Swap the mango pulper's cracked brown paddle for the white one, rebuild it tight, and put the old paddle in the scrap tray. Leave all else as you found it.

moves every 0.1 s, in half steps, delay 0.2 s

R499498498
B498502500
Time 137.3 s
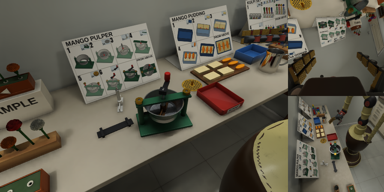C541 R574551374410515541456470415132e616443315

B494507500
B488513500
R496494490 B482520500
B477526500
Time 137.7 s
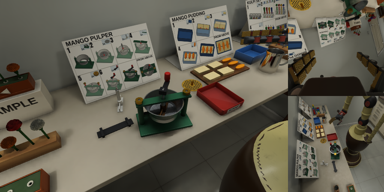C541 R573551373410515541456470415132e615443313

B472532500
B468536500
B465539500
B462542500
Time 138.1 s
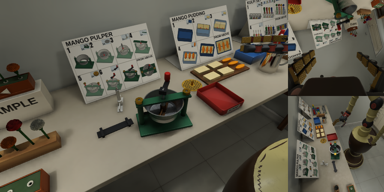C541 R565551357410515541456470415132e608443300

B461543500
B462543500
B463542500
B464540500
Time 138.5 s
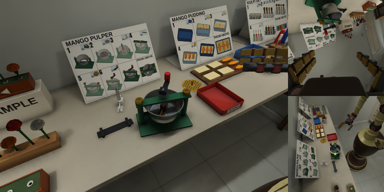C541 R554551335410515541456470415132e597443279

B467536500
B472532500
B476527500
B481521500
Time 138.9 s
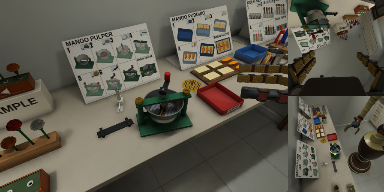C541 R544551316410515541456470415132e587443259

B487514500
R503498501 B494507500
hold
hold
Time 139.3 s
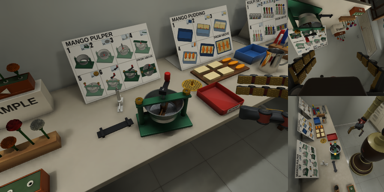C541 R539551306410515541456470415132e581443248

hold
hold
hold
hold
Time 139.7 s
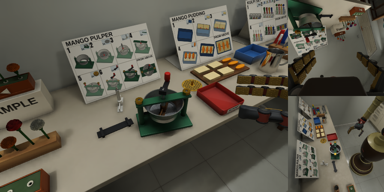C541 R539551307410515541456470415132e581443247

hold
R497498499502500499460
R493500507509496488460
R486502516516492476460
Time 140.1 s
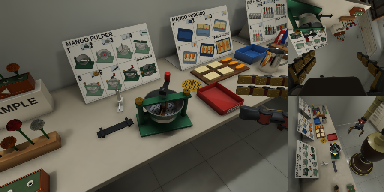C541 R539551306410515541456470415132e581443247

R479504527526488463500
R471506537535484450460
R465506545542480439460
R462508552547474431460
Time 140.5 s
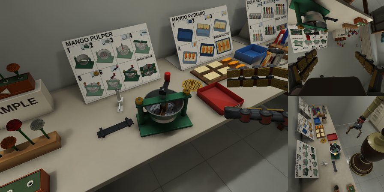C541 R536553311412528538459493409119e576441244

R462510556548470426460
R463510558546466427460
R464508555545462428460
R464508555540456428464
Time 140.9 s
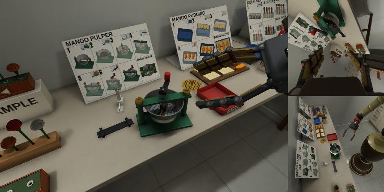C541 R527556323426557535488540409083e564436235

R464506555536452428500
R465508557531448429500
R465506554527448434500
R468506551523450439500
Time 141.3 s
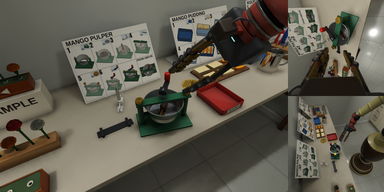C541 R519559335451581533544556430046e557434233

R471504544521456447500
R475502539518462453500
R484500527513470464500
R490500518509478476500
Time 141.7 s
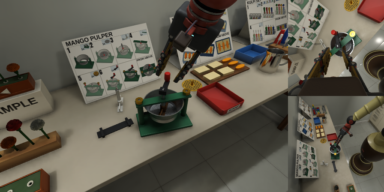C541 R512561346477591534585536462042e551434241

R496500509504488488500
hold
hold
hold
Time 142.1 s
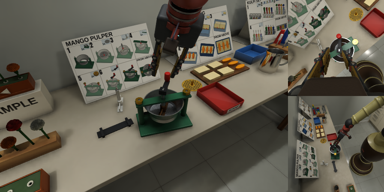C541 R509561350487592537594523476042e546435245

hold
R503496498
R505496497
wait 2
R503496498
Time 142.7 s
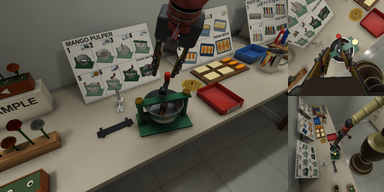C541 R509561350486592537594524476042e546435245

hold
R502500499495500496500
R500508504481502493500
R500518512468502489500
R500526519457504487500
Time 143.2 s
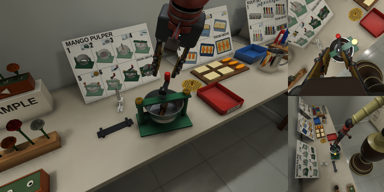C541 R509561350487593536594522475042e546435246

R501534516456504485500
R502546511468502489500
R503552501482500494500
R504550495
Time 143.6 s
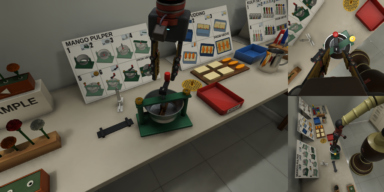C541 R509567353498600508595505469042e540442264

R502544496
R503532498
R503520501500500500475
R502508499
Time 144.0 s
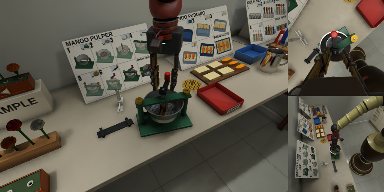C541 R509578354500600500595500469042e537448272

R502502499
hold
hold
hold
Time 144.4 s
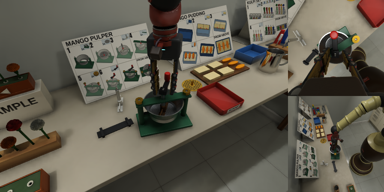C541 R509582354501600500595499469042e537450274

hold
hold
hold
R502478499
